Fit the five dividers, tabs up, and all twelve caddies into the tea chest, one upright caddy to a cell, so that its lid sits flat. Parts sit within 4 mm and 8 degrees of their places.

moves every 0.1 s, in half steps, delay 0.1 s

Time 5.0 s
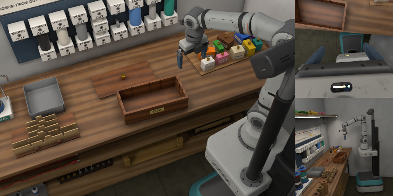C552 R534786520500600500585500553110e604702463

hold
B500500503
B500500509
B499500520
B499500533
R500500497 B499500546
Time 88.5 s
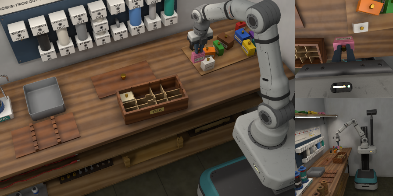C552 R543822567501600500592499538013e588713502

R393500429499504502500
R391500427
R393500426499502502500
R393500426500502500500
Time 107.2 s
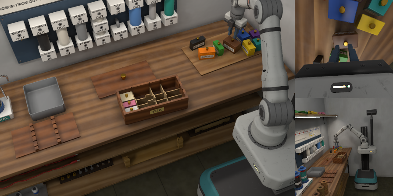C552 R600842620499600500570500428025e609735540

hold
hold
R500518500
R502534501500502500500
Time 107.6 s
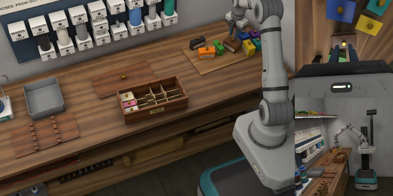C552 R601843620499600500570500428025e609736541

R502540501
R500532500
R500518500
R500506500500500500482
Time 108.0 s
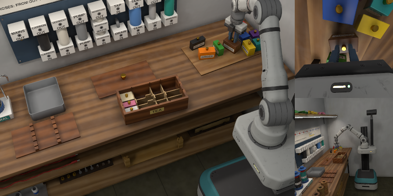C552 R601850620499600499569500428025e609738543

hold
hold
hold
hold
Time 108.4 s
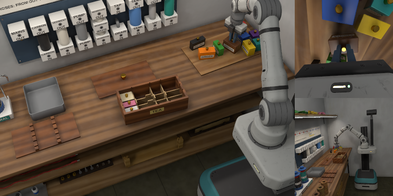C552 R601850620499600499569500428014e609739543

hold
R500496500
R500478500
R500456500
R500430500
R497414497
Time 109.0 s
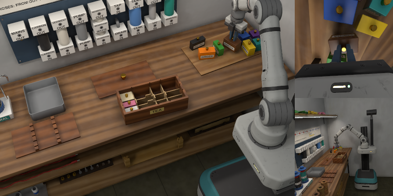C552 R601844620499600499569500428014e609735540

R488404490500496500500
R472406477500492500500
R442428457500484500500
R416456438500478500500
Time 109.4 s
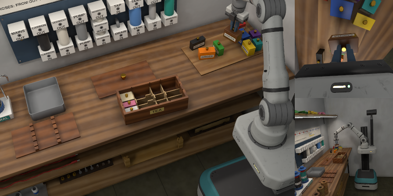C552 R597825617499600500572500430014e607726531

R401482425500474500500
R397494421500472500500
R392500420498472499500
R392500420497472500500
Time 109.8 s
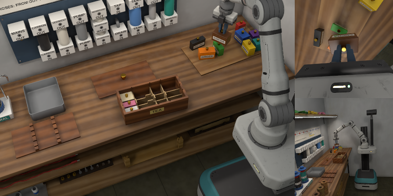C552 R576822602500600500584500446014e599720521

R395500420499470502500
R395498420499470502500
R392498420500472500500
R392500420500472500500
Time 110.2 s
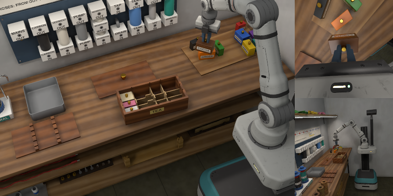C552 R553822585500600499594500465014e590717512

R395500420499472502500
R395498420499472502500
R394500421499472502500
R394500421500470500500
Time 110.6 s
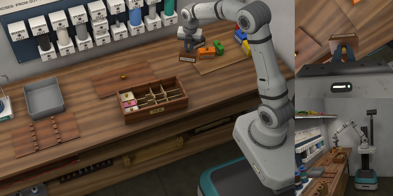C552 R531822569500600500599500484014e582717505

R394500421500470500500
R394498421499472502500
R394498421499472502500
R394500421499472502500
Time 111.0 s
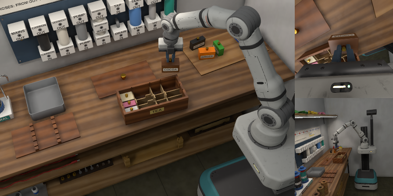C552 R508822552500600499600500505014e571719500

R395500423500472500500
R400502426500474500500
R415508437499476502500
R433516449499482502500
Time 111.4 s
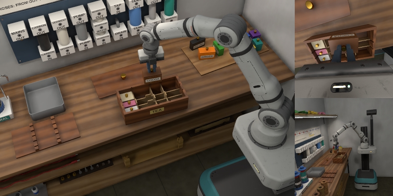C552 R486822536501600500597499525014e560725496

R462522471499490502500
R486526491500496500500
R500522500
R502516501
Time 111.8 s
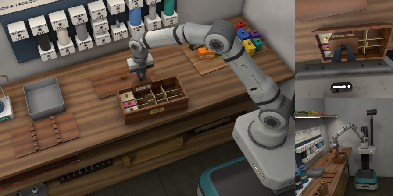C552 R479826531501600499595500532014e556728495

hold
hold
hold
hold
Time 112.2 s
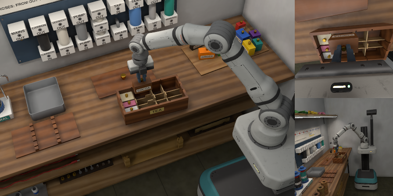C552 R480829531501600499595500532014e555728495

R500506500
R500514500500502500500
R500520500
R500522500
R500522500
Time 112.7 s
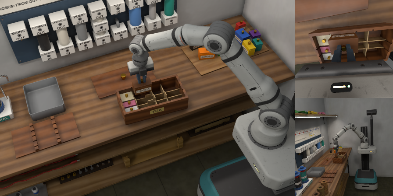C552 R479832531501600499595499531014e554730496

R500524500
R500524500
R500524500
R500522500
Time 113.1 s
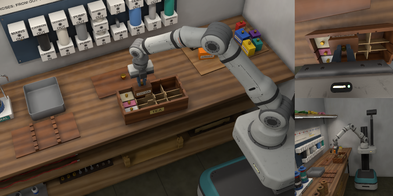C552 R479837531501600499595499531014e552731497

R500524500
R500528500
R501532498
R500534500
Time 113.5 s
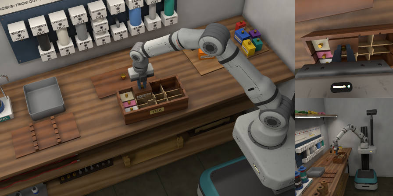C552 R480843531501600499595499531014e550734498

R500534500
R500528500
R500516500
R501506498
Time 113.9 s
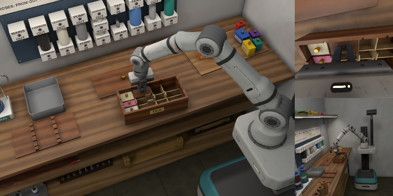C552 R479849531501600499595499531014e548736499

hold
hold
R500500500
R500500500500500500511
hold
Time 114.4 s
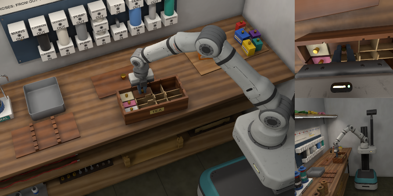C552 R480850531501600499595500531014e548736498

hold
hold
R500496500
R500474500
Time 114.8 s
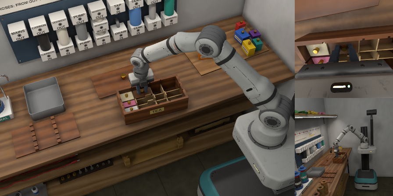C552 R480850531501600499595499531025e548736498

R505450504
R519434521500498500500
R535436545
R556456573500496500500
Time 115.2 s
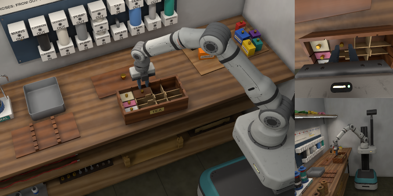C552 R483838536501600499595500532025e554731499

R572480592500494500500
R580496601500492500500
R582500605500492500500
R583500606501494498500
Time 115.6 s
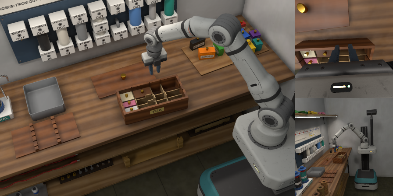C552 R499836556500600499593500537025e563728507

R583500606501494498500
R582502605501494498500
R582502605500492500500
R583500606500492500500
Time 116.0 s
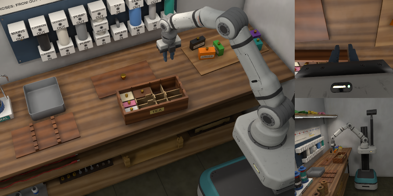C552 R517836578500600499591500541025e570730518

R583500606500494500500
R584502605501494498500
R582500605501494498500
R582500605500494500500
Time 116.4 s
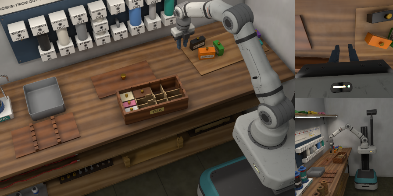C552 R534836600500600499589500545025e578734529

R580502604500494500500
R575504597501494498500
R567508585501494498500
R546518560
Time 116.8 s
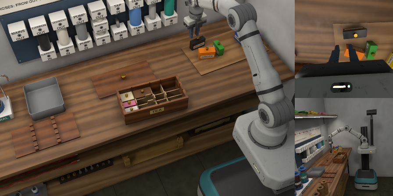C552 R550837620501600499587500550025e584743541

R527528536502498501500
R510528513
R503520503
R498512499
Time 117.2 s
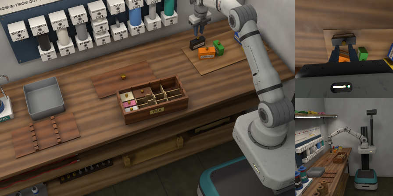C552 R554842625500600499586500550025e586747544

hold
hold
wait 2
R500516500
R502534501
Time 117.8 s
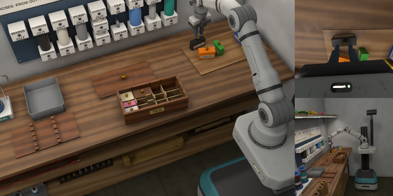C552 R554843624500600499586500550025e586748544

R500540503
R500532500
R500518500
R500506500500500500482
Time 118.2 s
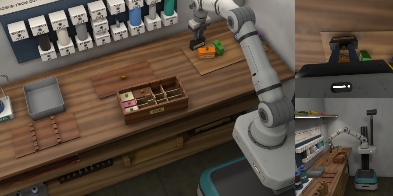C552 R554850624500600499586500550025e585751546

hold
hold
hold
R500496500
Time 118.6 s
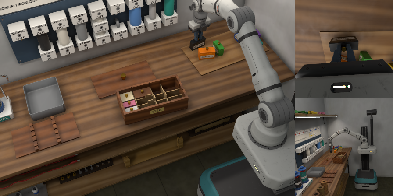C552 R554851625500600499586500550014e585751546

R500480500
R500460500
R500436500
R500420497
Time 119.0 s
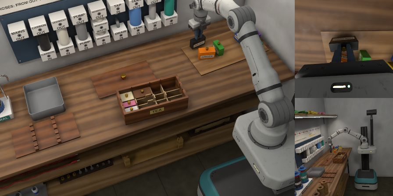C552 R554845625500600499586500550014e586748545

R495408491
R485408477
R467424452500502500500
R451448425500504500500
